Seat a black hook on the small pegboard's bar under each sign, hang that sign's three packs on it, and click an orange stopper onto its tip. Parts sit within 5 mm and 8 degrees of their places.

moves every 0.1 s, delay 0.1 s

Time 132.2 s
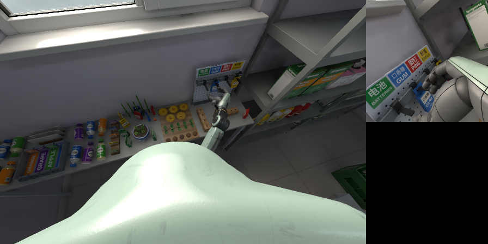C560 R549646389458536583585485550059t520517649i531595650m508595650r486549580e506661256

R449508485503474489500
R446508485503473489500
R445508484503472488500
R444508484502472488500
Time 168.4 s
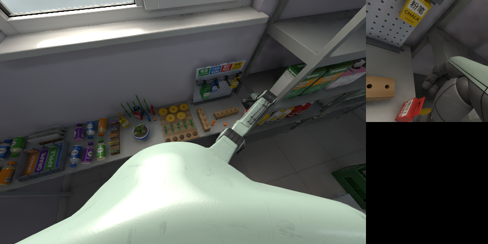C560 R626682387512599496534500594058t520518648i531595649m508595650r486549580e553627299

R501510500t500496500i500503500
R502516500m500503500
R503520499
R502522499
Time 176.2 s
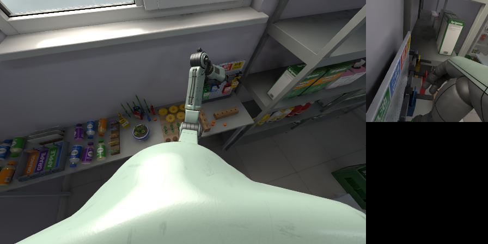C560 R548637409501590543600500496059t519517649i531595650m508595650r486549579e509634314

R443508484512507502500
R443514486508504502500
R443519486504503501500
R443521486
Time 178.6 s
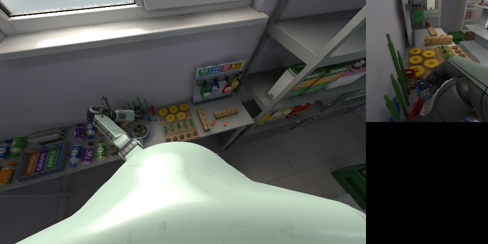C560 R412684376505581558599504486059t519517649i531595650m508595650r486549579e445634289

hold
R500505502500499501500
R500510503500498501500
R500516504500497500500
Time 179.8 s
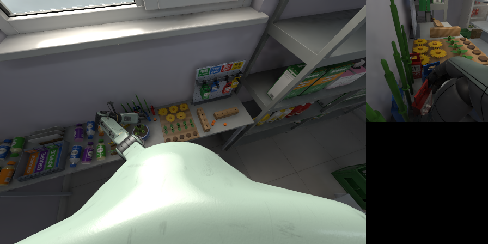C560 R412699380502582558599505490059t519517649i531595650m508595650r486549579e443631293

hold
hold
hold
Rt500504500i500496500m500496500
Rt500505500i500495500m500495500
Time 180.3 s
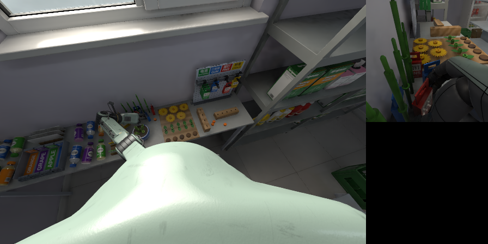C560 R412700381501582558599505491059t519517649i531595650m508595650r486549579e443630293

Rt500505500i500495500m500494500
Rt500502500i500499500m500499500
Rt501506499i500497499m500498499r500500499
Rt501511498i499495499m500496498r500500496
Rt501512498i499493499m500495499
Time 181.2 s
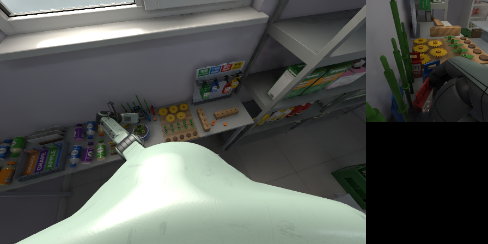C560 R412699380501582558599505491046t519524649i531590650m509588650r486549574e443630293

R499488491t500508499i500495499r500501497
R500485489t500507499m500497499r500501497
R500482488t501507499r500501497
R502482487i499496500
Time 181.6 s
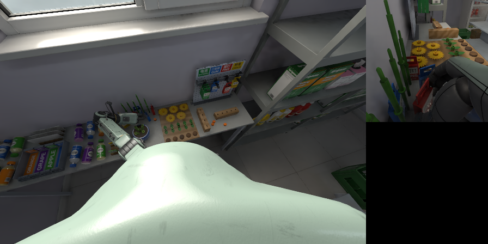C560 R412694377501582558599505491046t519523648i531589650m508588649r486550570e445634289

R506482487500499500500r500501498
R516484487500498500500t501508499r500501499
R526486488500498500500r500501499
R532487489500498499500
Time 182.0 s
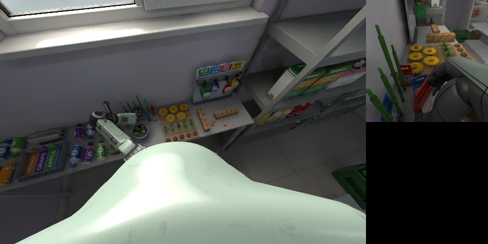C560 R415687371500582557600506492047t519523648i531590650m508588649r486551568e451641283

R538488489501497499500
R543489489501497500500
R548489488500496500500t501507499
R552488488500496499500r500500501
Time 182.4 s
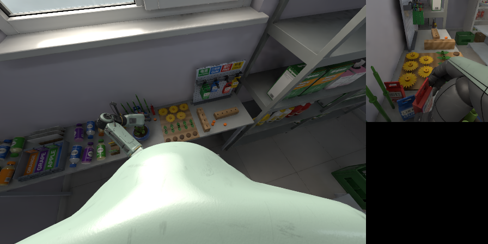C560 R431681366497582557600506497047t519523648i531590650m508588649r486552567e465651275

R555487489501496499500m500498500
R558488493501495499500
R560489498500495499500
R560490505500495499500
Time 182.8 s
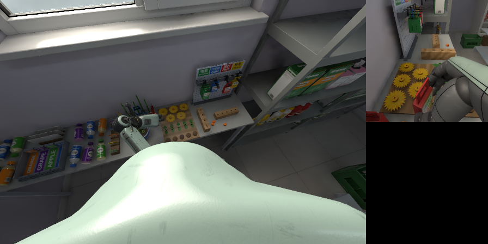C560 R455676361492582557600506505047t519523648i531590650m508588650r486552568e482659263

R559491511501495499500
R558492516501496499500t501506499
R557493519501496500500r500499501
R556494521501496500500
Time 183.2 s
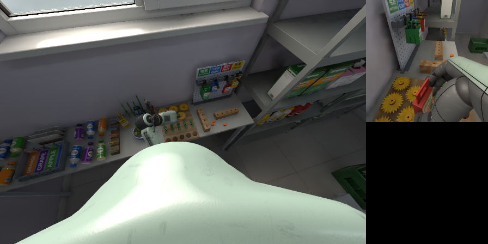C560 R481671365488582556599506513047t519523648i531590650m508588650r486552568e493661256

R555495521501496499500
R555495521501496499500
R554494521501496499500
R555494522501496499500
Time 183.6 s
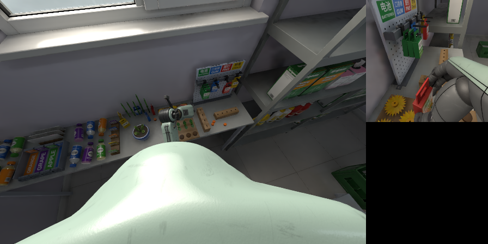C560 R505669374483582555598506521047t519523648i531590650m508588650r486551569e497661256

R557494523500496499500
R559494523500496500500
R560494523501495500500
R560494524501495499500
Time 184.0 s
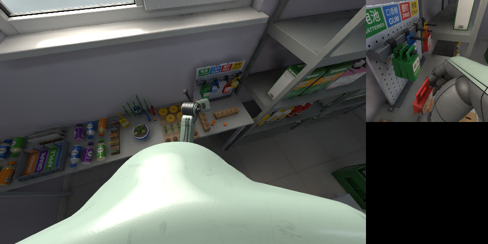C560 R530666383479582553596506528047t519523648i531590650m508588650r486551569e502660265

R561493524501496499500
R561493523500496500500
R561494523500495500500
R561494524501495500500
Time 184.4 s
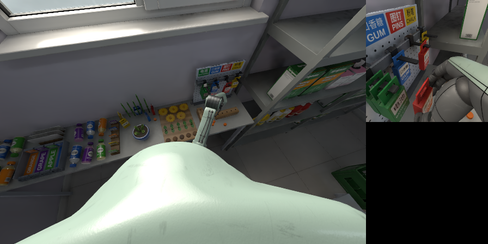C560 R556663392475582552593506536047t519523648i531590650m508588650r486551569e512656277

R560493524501496500500
R552493520500497499500
R539495515500497499500
R522497509
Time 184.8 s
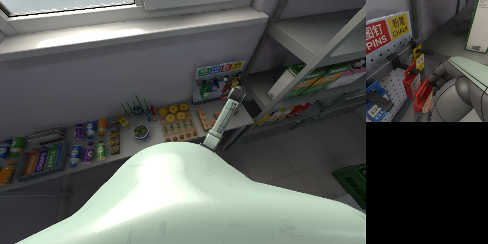C560 R580661402471582550590506543047t519523648i531590650m508588650r486551569e527647290

R508499504
hold
hold
hold
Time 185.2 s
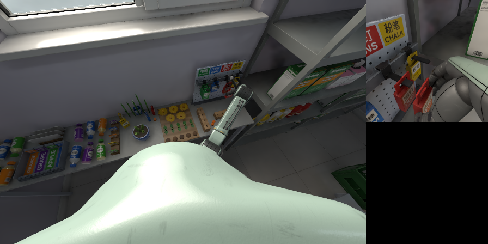C560 R587660404471582549589505545047t519523648i531590650m508588650r486551569e531644292

hold
R499499502
R499499504
R498499508500501500500
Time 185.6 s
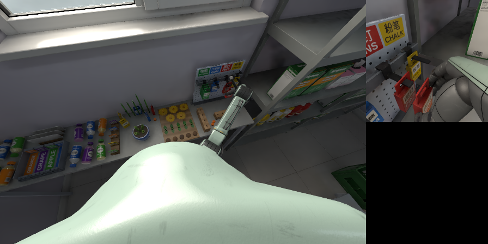C560 R586660404471582550590505544047t519523648i531590650m508588650r486551569e531644293

R497500512500501499500
R495500516
R494500518
R495499515499501500500
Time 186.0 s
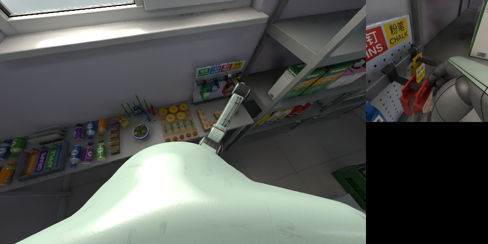C560 R585660409472582550590504544047t519523648i531590650m508588650r486551569e531642296

R496499510
hold
hold
R500500500
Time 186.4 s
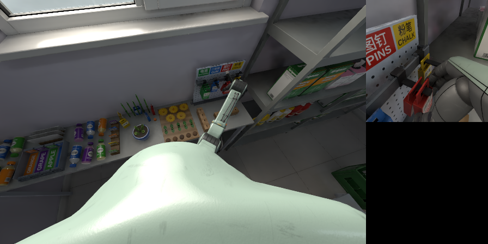C560 R584660414472583549590505543047t519523648i531590650m508588650r486551569e531640299

hold
Rt500504500i500497499
Rt500501500i500499500m500499500
Rt500499500i500501500m500501500
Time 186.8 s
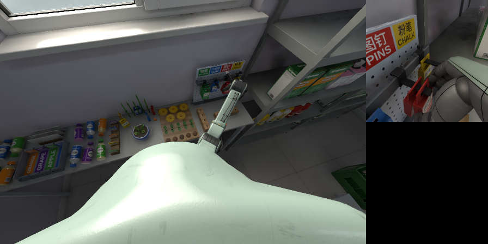C560 R584660414472582549590505543047t519523648i531590650m508588650r486551569e531640299

hold
Ri500501500m500501500
Rt500499500i500501500m500502500
Rt500497500i500503500m500503500
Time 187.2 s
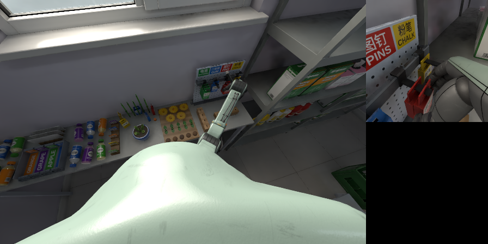C560 R584660414472582549590505543050t519521648i531591650m508589650r486551569e531640299

Rt500496500i500504500m500504500
Rt500497500m500504500r500499503
Rr500499506
R500499499r500498507
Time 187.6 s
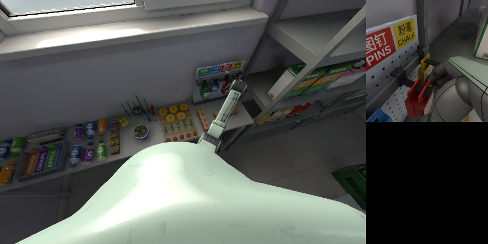C560 R584660414472582549590505543057t519518648i531594650m509594650r486550570e531640299

R501496498t501500500r500499506
R502492495r500499504
R503486491r500500503
R502480486500499500500
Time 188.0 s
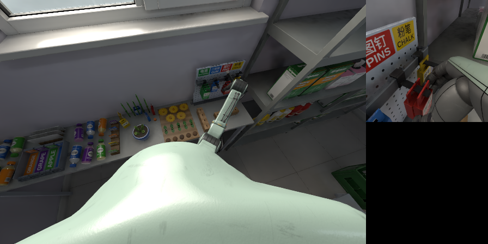C560 R584658413472582549590505543058t519518648i531595650m509595650r486548578e531640299

R493478482
R481479479500498500500
R466481476
R454483475500497500500
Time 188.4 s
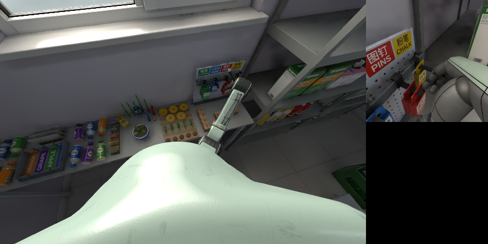C560 R581649405472582549590504544058t520518648i531595650m509595650r486548579e530643296

R448485474500496500500
R446487474500496500500
R445490475500496500500
R444494477
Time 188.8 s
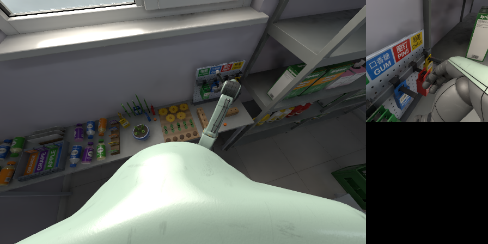C560 R563643395471582549588503547058t520518648i531595650m509595650r486548579e520650288

R443499480499496501500
R443503482500496501500
R443509484500496500500
R442514486500496500500
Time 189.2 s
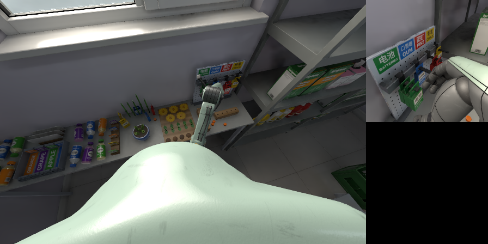C560 R538641386469582548586503551058t520518648i531595650m509595650r486548579e510655279

R441516488500496501500
R441517489500496501500
R442518489500496500500
R443518489500497500500
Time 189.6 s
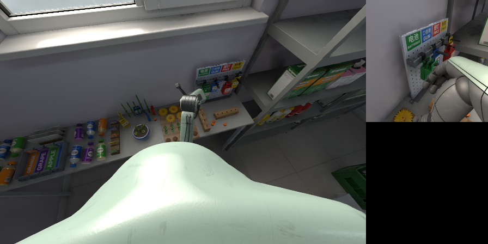C560 R509648379467582547583502555058t520518648i531595650m509595650r486548579e500659268

R442518489500497501500
R442518489500496501500
R443518489500496500500
R443517489500496500500
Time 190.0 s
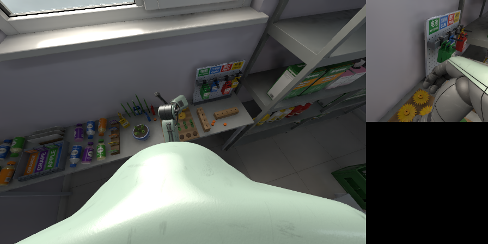C560 R487655375466582546581502558058t520518648i531595650m509595650r486548579e496661259

R442518488500496500500
R442518488500497501500
R443518489500497501500
R443517489500496500500
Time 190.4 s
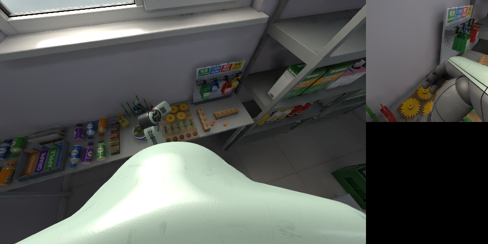C560 R461663370464582544578501562058t520518648i531595650m509595650r486548579e493661256

R442517489500496500500
R442517489500496501500
R443518489500496501500
R443518489499497500500
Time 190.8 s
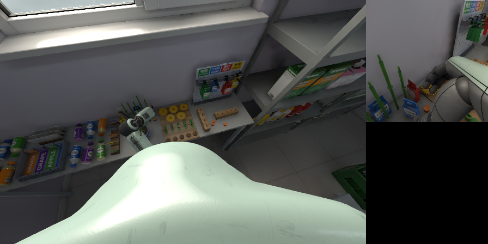C560 R432672364462582543575500566058t520518648i531595650m509595650r486548579e487660258

R443517489499497500500
R445516489500496500500
R455514491
R469509494500498501500
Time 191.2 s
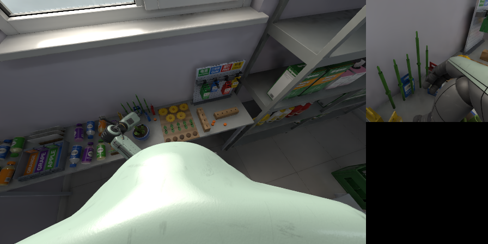C560 R407679359461582541572499569058t520518648i531595650m509595650r486548579e476658262

R485504497
R496501499
hold
hold
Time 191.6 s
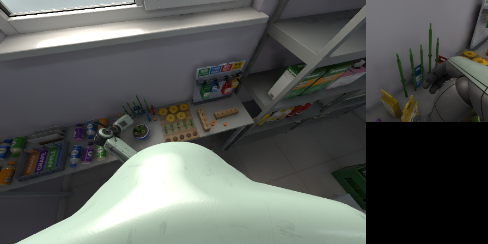C560 R398682357460582541571500570058t520518648i531595650m509595650r486548579e472656263

R498504502t500496500i500503500m500503500
R495510504
R491516507
R488520510
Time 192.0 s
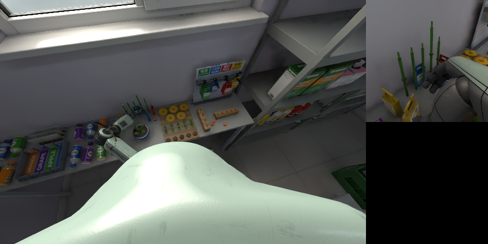C560 R397684358460582541571500570063t520515648i531597650m509597650r486548579e471656264

R488521510
R490520509
R492515508
R495511506
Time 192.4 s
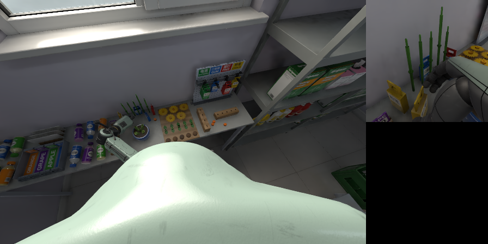C560 R392693362460582541571500570065t519514648i531598650m509598650r486548579e467654267

R498505503
hold
hold
Rt500503500i500498500m500498500
Rt500506500i500495500m500495500
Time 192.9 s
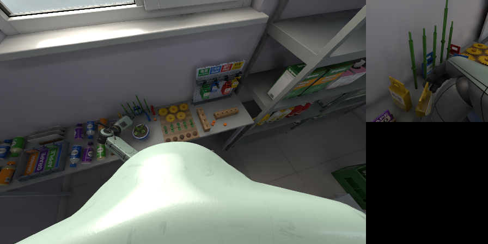C560 R391696364459582541571500570065t519514648i531598650m509598650r486548579e465653268

Rm500495500
Rt500505500i500495500m500495500
Rt500504500i500495500m500495500
hold
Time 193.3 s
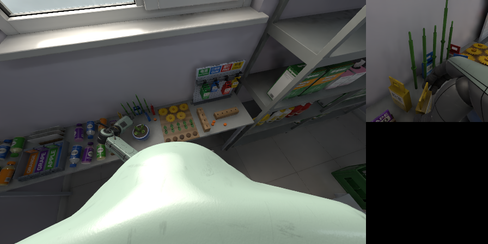C560 R391696364459582541571500570053t520520648i531592650m509592650r486548579e466654268

Rt500499500i500499500m500499500
Rt500504500i500498500m500498500r500500499
Rt500509499i499495499m500496499r500500497
Rt501513498i499493499m499493498r500500496
Rt501511498
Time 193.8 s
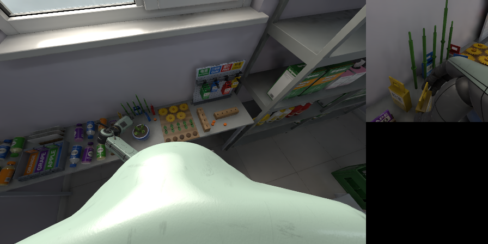C560 R391696364459582541571500570046t519523648i531589650m509589650r486549577e466654268

R500496500t501510499r500500497
R502490500t500508499m500495499r500500497
R509482501499501500500t500507499i500495499r500500497
R519475502499502501500t500506499i500497499m500497499r500501497
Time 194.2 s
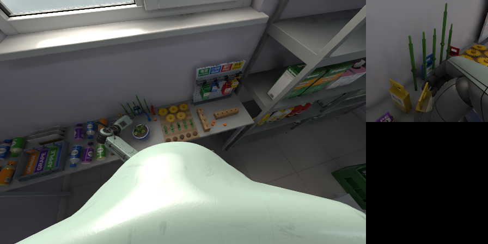C560 R392693364459582541571500570046t519523648i530588650m508588650r486549573e466654268

R533470503498503502500t500505500i500498500m500498500r500501497
R545470503497504503500t500504500r500501498
R551470502497505503500r500501500
R552470500497505503500
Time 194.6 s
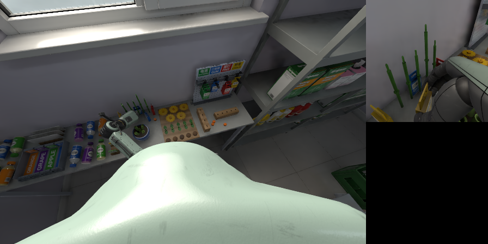C560 R407680365459582540574505567047t519522649i531588650m508588650r486550570e473656266

R552471498497504503500t501503500i500498500m500498500r500500502
R553472496498504502500t501502500i500499500m500499500r500499503
R554474496498504501500r500499503
R555476497498504501500r500499503
